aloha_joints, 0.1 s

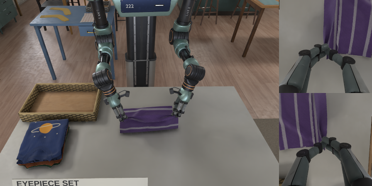R joints -13 -5 103 16 -78 -5, 398 -132 121, 22 35 -91, 97 0 23, 0, tips 0 -6 146, 12 -1 146, -12 7 148. L joints -13 -6 104 14 -78 -6, 397 131 122, 22 -33 -92, -97 0 -23, 0, tips 0 7 146, 12 0 146, -12 -6 148. Torso joints 932. Base. Camera 1075 -114 872, -75 7 -66, 9 100 0
[-0.227, -0.105, 1.809, 0.250, -1.365, -0.104, 0.00, 0.000, 0.007, 0.146, 0.012, 0.000, 0.146, -0.012, -0.006, 0.148, -0.218, -0.084, 1.798, 0.287, -1.366, -0.094, 0.00, 0.000, -0.006, 0.146, 0.012, -0.001, 0.146, -0.012, 0.007, 0.148, 0.932, 0.000, 0.000, 0.000]

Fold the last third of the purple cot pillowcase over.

[-0.295, -0.104, 1.857, 0.268, -1.330, -0.120, 0.00, 0.000, 0.001, 0.143, 0.012, 0.001, 0.145, -0.012, 0.002, 0.145, -0.292, -0.078, 1.849, 0.310, -1.323, -0.121, 0.00, 0.000, 0.001, 0.143, 0.012, -0.004, 0.145, -0.012, 0.000, 0.145, 0.932, 0.000, 0.000, 0.000]
